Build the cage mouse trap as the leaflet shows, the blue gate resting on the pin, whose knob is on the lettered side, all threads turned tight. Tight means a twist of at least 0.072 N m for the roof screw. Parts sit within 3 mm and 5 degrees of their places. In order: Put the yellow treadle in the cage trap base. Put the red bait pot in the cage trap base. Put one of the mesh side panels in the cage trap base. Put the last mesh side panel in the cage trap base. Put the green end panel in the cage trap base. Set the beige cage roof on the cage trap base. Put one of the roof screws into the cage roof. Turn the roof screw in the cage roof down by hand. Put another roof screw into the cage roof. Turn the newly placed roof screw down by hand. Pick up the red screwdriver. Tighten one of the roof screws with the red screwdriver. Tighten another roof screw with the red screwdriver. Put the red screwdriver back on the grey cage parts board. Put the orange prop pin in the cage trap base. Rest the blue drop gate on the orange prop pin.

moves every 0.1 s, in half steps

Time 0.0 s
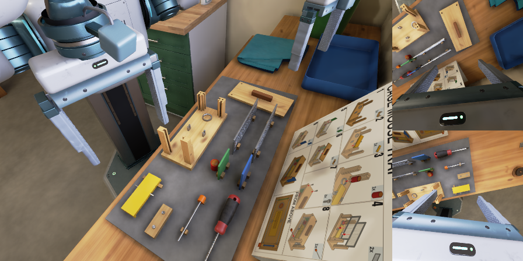C549 R468574307500600500423500436128e394528271 L572581379500600500577500564128e567527463

R497498501 L497498501
B497503500
B488511500
R497498503 B476521499
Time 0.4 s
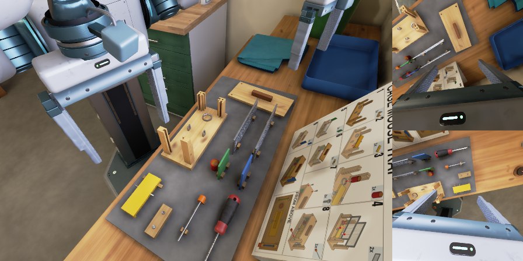C549 R468575310500600501423500436128e394528274 L572581381500600501577500564128e568527465

L498496510 B466531499
B459537500
B456540500
B457539499
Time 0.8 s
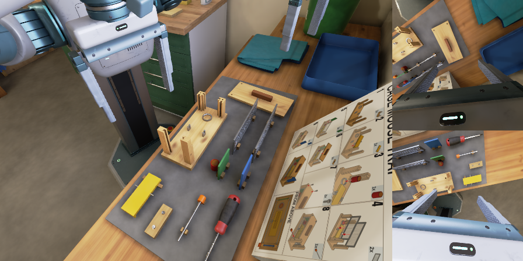C549 R469574335500600500423500436128e395528295 L573581406500600500577500564128e568527487

B463534499
B471526500
B482516500
hold
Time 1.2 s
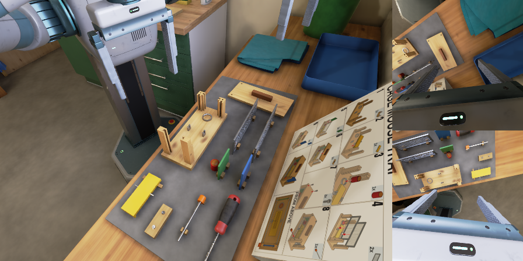C549 R469574349500600499423499436128e395528312 L573581420500600499577501564128e569527503

hold
hold
hold
hold
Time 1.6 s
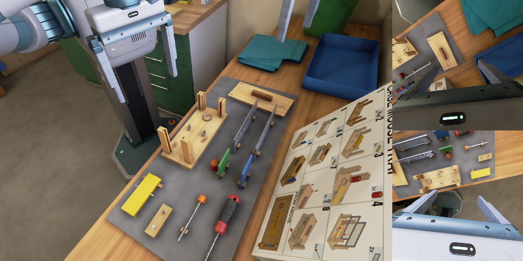C549 R469574347500600500423500436128e395528312 L573581418500600500577500564128e569527503

hold
hold
hold
hold
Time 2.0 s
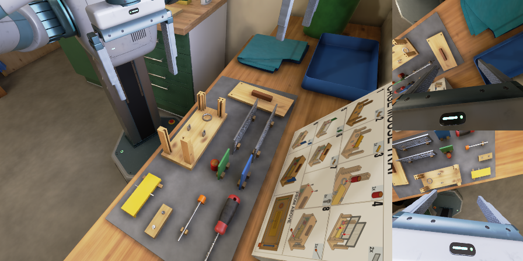C549 R469574348500600500423500436128e395528312 L573581419500600500577500564128e569527503

hold
hold
R487518478500520500460e475492498
R477540450500542500460e451498493
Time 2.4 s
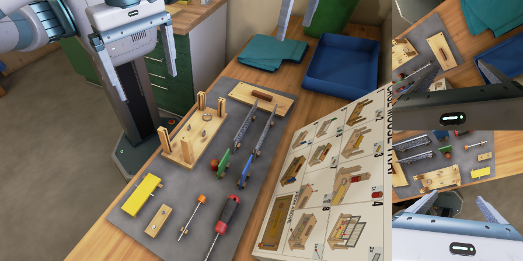C549 R469575347499600500420500440107e395528312 L574581419500600500577500564128e569527503

R465570415500570500460e429518484
R456590394501586498466e422542479
R453608386501596498500
R451618386498598499500
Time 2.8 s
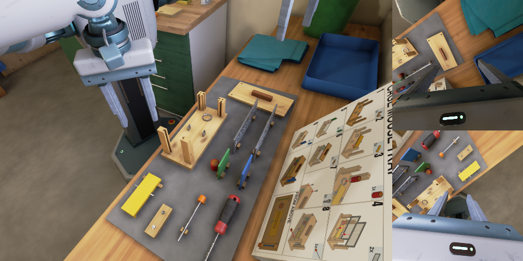C549 R462590330500600501401500484058e382532309 L573581419500600500577500564128e569527503

R453626391498594499500
R457630397498588499500
R462638407498578499500
R467644420498566499500
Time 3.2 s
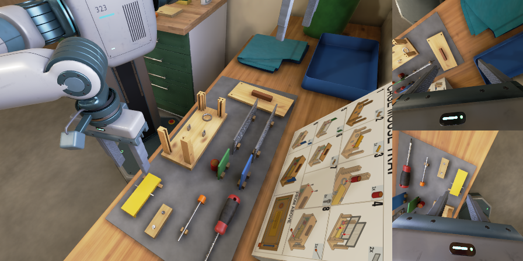C549 R456612313500600500405500532058e372544307 L573581419500600500577500564128e569527503

R476636443498548499500
R484616465498530499500
R490576483498516499500
hold
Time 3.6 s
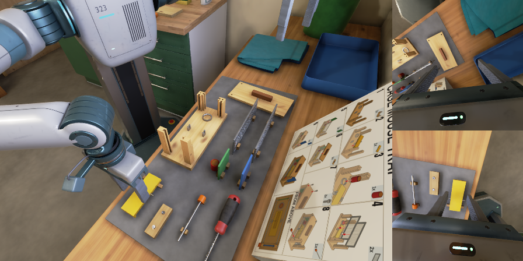C549 R454630307500600500413500549058e369555306 L573581419500600500577500564128e569527503

R498510499
hold
hold
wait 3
R497496503
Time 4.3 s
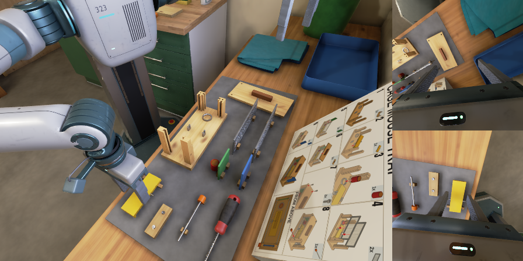C549 R454631307500600500413500549058e369556306 L573581419500600500577500564128e569527503

hold
R497496501
hold
hold
R500514500
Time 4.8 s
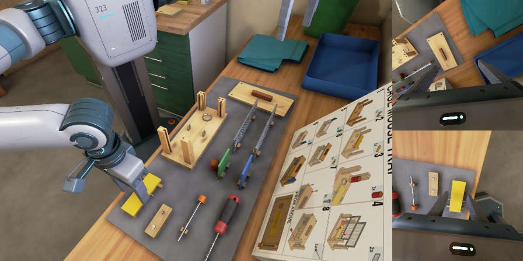C549 R454631307500600500413500549058e368556306 L573581419500600500577500564128e569527503

R500532500502500501500
R499546502
R497546501
R497532501
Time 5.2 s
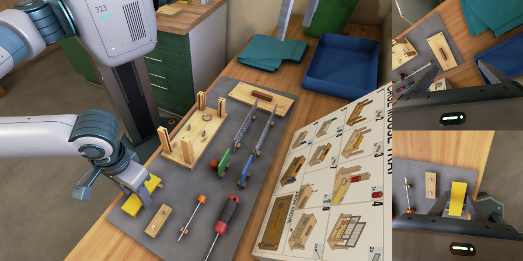C549 R454637307500600501413499549058e369559306 L573581419500600500577500564128e569527503

R497516501498500499477
hold
hold
hold
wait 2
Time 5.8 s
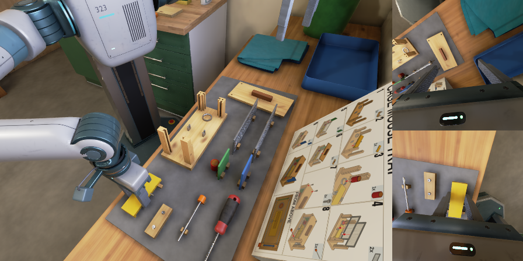C549 R454639307500600500413500549043e369560306 L573581419500600500577500564128e569527503

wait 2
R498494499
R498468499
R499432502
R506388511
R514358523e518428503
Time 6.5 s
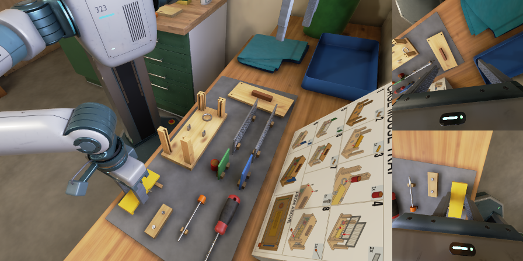C549 R454631307500600500413500549043e369556306 L573581419500600500577500564128e569527503

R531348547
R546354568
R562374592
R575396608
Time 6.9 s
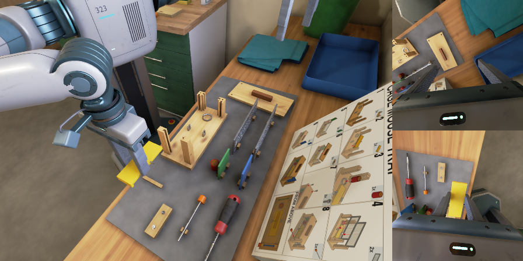C549 R460607316500600500413500549038e376544307 L573581419500600500577500564128e569527503

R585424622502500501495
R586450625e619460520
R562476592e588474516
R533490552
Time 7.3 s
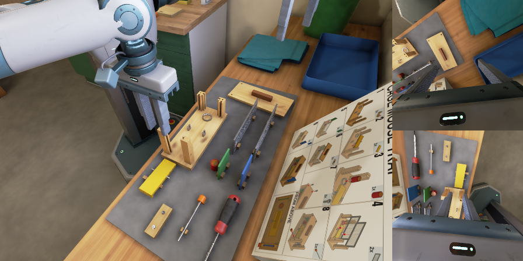C549 R474597335499600500413500549033e393536310 L574581419500600500577500564128e569527503

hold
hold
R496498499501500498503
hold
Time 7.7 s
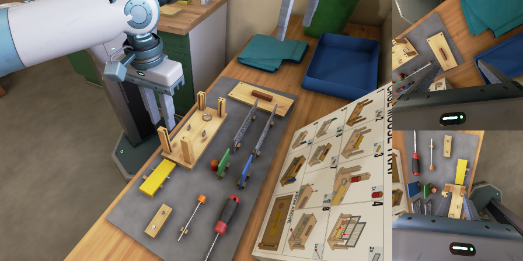C549 R475597337500600500413500549036e395535310 L573581419500600500577500564128e569527503

R498500499500500500522
R485514483497500501500
R470532462497500503500
R451562433494500504500
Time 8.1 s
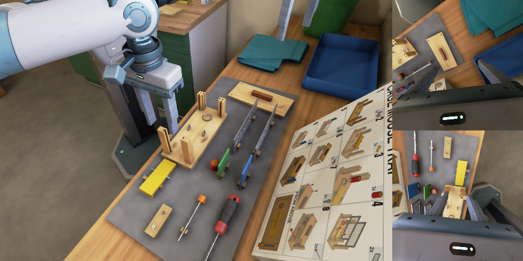C549 R475598336499600500413500549058e393537310 L574581419500600500577500564128e569527503

R440588413491500505500
R436614407490498504500
R439628415490498504500e445564487
R454626436
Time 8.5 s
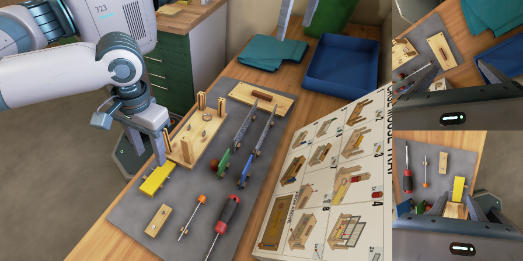C549 R465615321497600495413499549058e384546307 L573581419500600500577500564128e569527503

R469612459495500502500
R484576481
R492542493
hold
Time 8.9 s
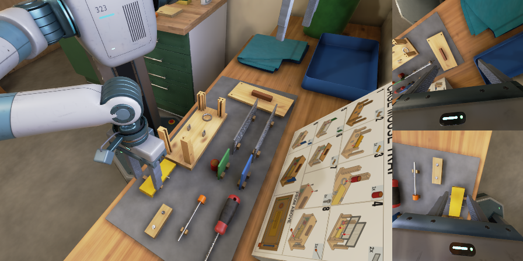C549 R461630316495600493413499549058e381553306 L573581419500600500577500564128e569527503

hold
hold
R497512501497500501500
R496528499496500500500
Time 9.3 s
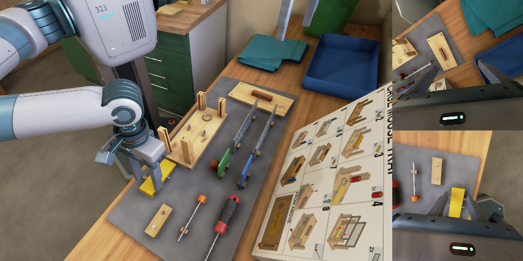C549 R461632316495600492413500549058e381554306 L573581419500600500577500564128e569527503

R496540499
R495542496496502499500
R496530499
R496516499498500499477
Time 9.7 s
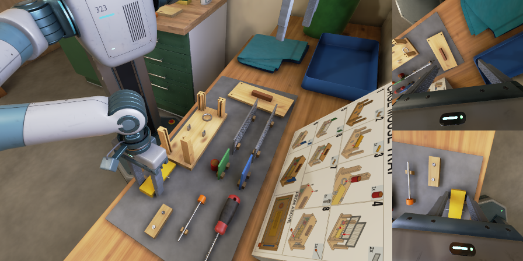C549 R460638315495599490413501549058e381557306 L573581419500600500577500564128e569527503

hold
hold
R499498502500500500500
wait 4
R497492501
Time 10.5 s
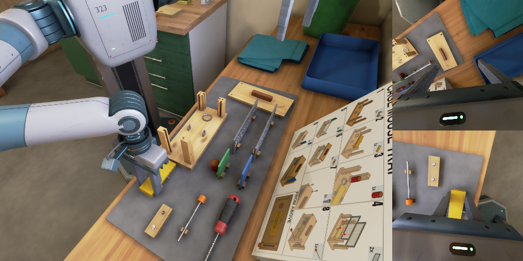C549 R461638315495599490413501549043e381558306 L573581419500600500577500564128e569527503

R497462501
R497422501
R498376499
R497350501e500422506
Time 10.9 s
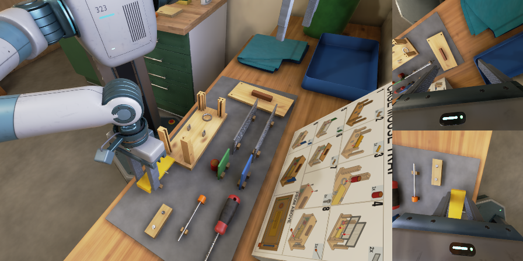C549 R460629315496599490413501549043e380553306 L573581419500600500577500564128e569527503

R497350501e499420508
R500368504e503426510
R513400522502500501500e518446509
R531428547504500500500
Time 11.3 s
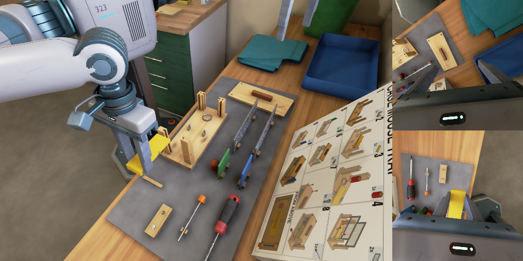C549 R461607316496599490413501549043e380540307 L573581419500600500577500564128e569527503

R555448583505500498500
R576460610508500497500
R590482631509500495500
R593508639511500494500
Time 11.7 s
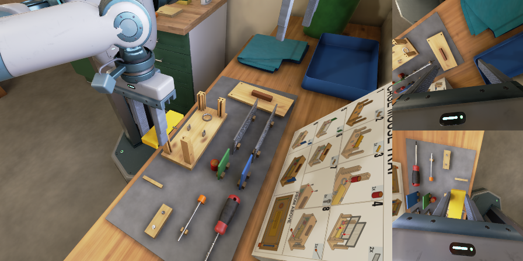C549 R472599331497600494413500549043e393536310 L573581419500600500577500564128e569527503

R585546627511500494500e607522519
R571582608510500496500e593542516
R550616578
R531640551
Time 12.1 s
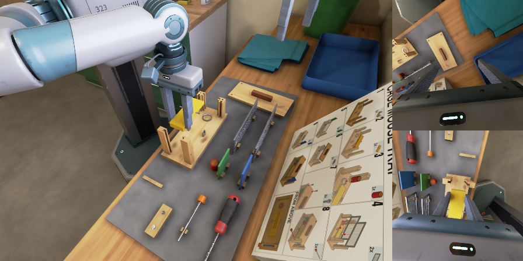C549 R485610350499600499413499549043e409541313 L574581419500600500577500564128e569527503

R515634528503500497500
R504612512
R500568504
R497534501
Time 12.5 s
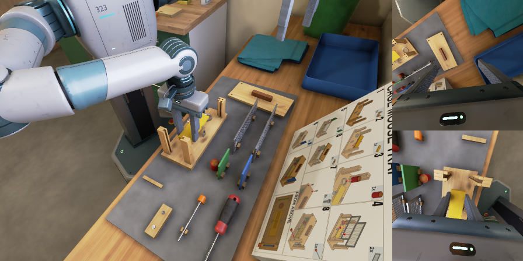C549 R487629353499600500413499549043e413553313 L573581419500600500577500564128e569527503

hold
hold
R497498501
hold
R497502501
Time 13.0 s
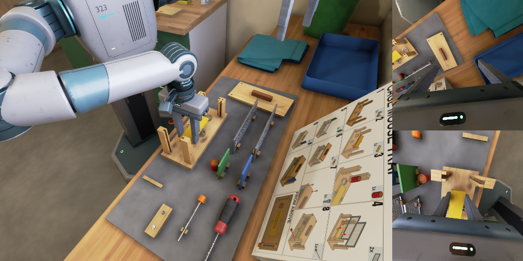C549 R487631353500600500413500549043e413554313 L573581419500600500577500564128e569527503

R498510499498500499500
R496516499
R496520499
R497516501
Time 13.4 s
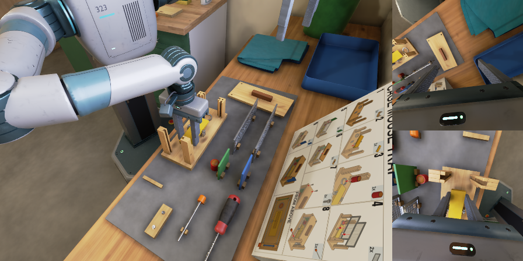C549 R487634353500600499413500549043e413555313 L573581419500600500577500564128e569527503

R497510501
hold
hold
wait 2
R497500501500500500513
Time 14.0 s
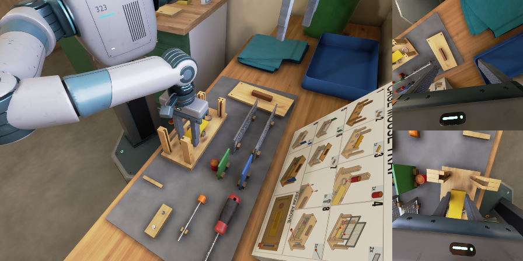C549 R487635353500600499413500549043e413556313 L573581419500600500577500564128e569527503

hold
hold
hold
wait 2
R498480499
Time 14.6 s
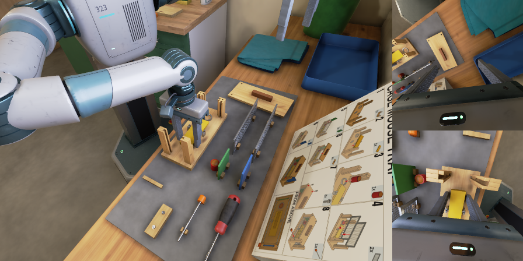C549 R487635353500600499413500549056e413556313 L573581419500600500577500564128e569527503

R499446497500498500500
R505400493501486498500e497440503
R513362484500466500500
R525350471500438500500
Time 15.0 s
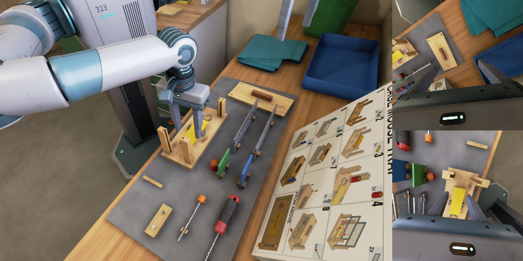C549 R488619352500600499408501540056e413549313 L573581419500600500577500564128e569527503

R536364458502410501500
R546398450502390501488
R551434443500380500500
R552474441500378500500
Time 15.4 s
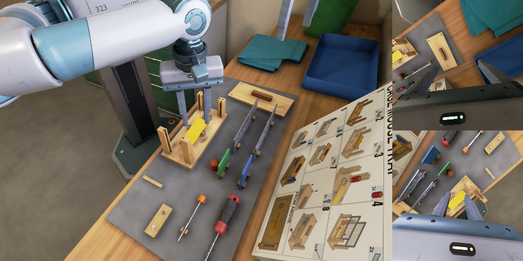C549 R496603343500600500402500481044e415541315 L573581419500600500577500564128e569527503

R552508441498376499500
R548550444498380499500e535540510
R545594447498388499500
R537624457498410499500
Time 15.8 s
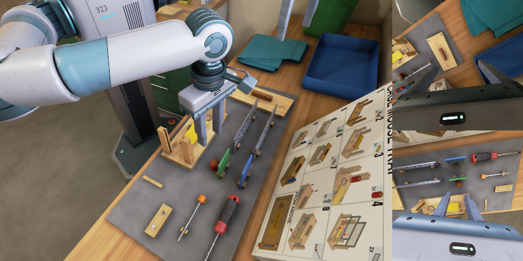C549 R505612334500600500434500425044e421546317 L573581419500600500577500564128e569527503

R525632471498438499500
R510608485499466497500
R501566496499484497500
R498526499
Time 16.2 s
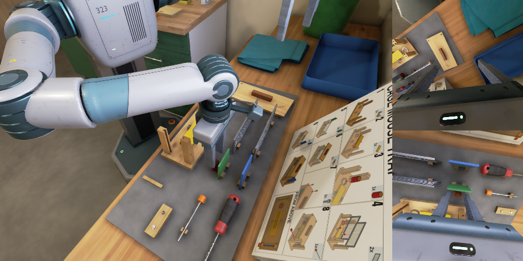C549 R507628332500600500451500413044e423557317 L573581419500600500577500564128e569527503

hold
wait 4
R496498500
hold
hold
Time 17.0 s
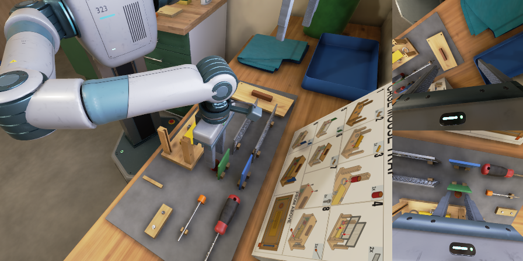C549 R507629332500600500451500413044e423558317 L573581419500600500577500564128e569527503

hold
R494514498 L486512475500478500460
R494530498 L475528449500452500460
R494544498 L461546415500424500460e503486417
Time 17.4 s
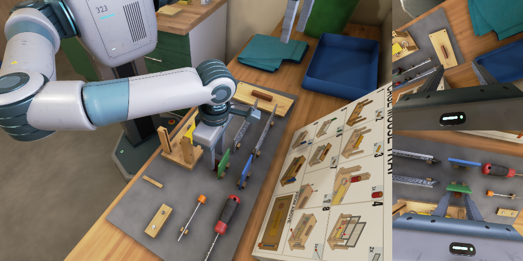C549 R507631331500600500451500413044e422559316 L572584415500600500566500575074e569527500

R496546499502502501500 L452558394500406500460e500486397
R496532499 L447564384501396498460e496484382
R497516501500500500478 L444568381500390500474e490492373
L445568379498388499500e485496371
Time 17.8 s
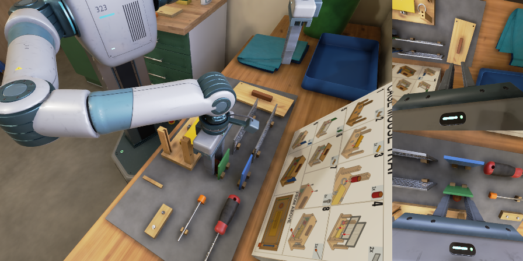C549 R506637331500600500451500413028e423562317 L564594396500600501515499599022e569524483

L445568379498388499500
R497498501500500500495 L445570379498388499500
L445570379498388499500
L445572379498390499500e462518364
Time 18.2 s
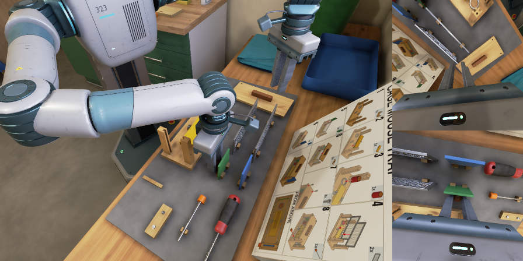C549 R507637331500600500451500413025e423562317 L556606376500600501453499588022e566525462

R497494501500502500500 L446570381498392499500e456520368
R496474509500508500500 L453564397498406499500e456522383
R496450522500520500500 L461554420498424499500
R494436553500548500500 L476534452498452499500
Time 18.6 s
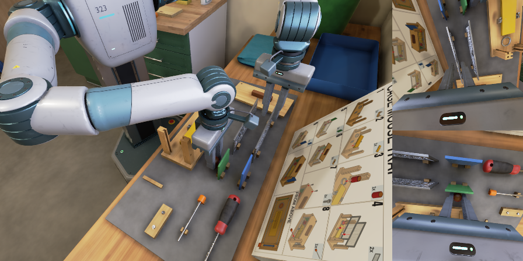C549 R506633333500600500446500416025e423561317 L549617359499600501416499554022e559528443

R493434588500576500500 L487516478
R489448612500598500500
R488464622500608500500
R487480624502612501500
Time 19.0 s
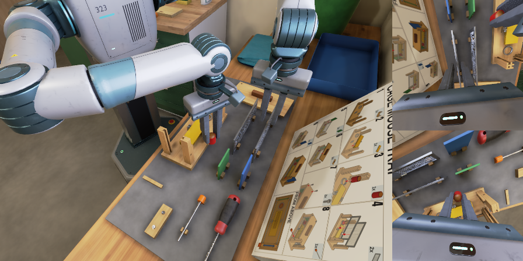C549 R505625350500600499411500455025e425555318 L548618358500600500413499549022e558529439

R489490625502614501500 L500498500
R489500625502614501500
R489508625500612500500
R489520614500602500500
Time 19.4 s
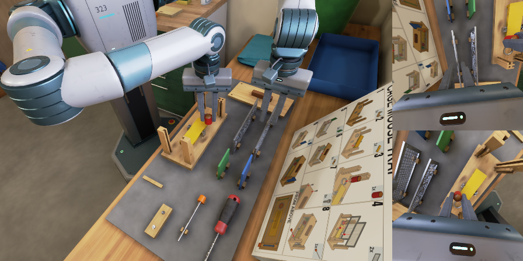C549 R503625370500600499401500517025e432554322 L548618357500600500413499549022e558529439

R489530597500588500500e540514525
R491530565502562501500e527514517
hold
hold
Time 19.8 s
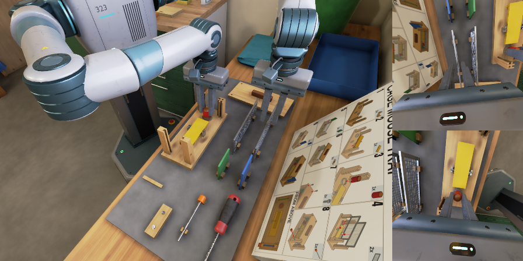C549 R502629380499600500412500548025e438556326 L548618357500600500413500549022e558529439

hold
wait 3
L497496501
L495496502
hold
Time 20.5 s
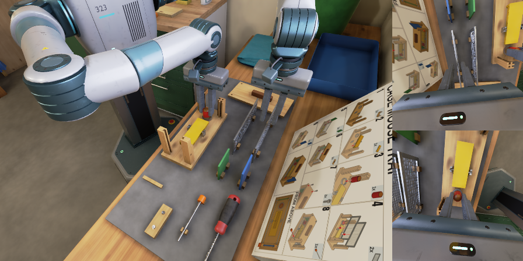C549 R502629381499600500413499549025e438556326 L548618358500600500413500549022e558528439

L495496502
hold
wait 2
R499506502499500497500 L499516497
R501512503 L501532496
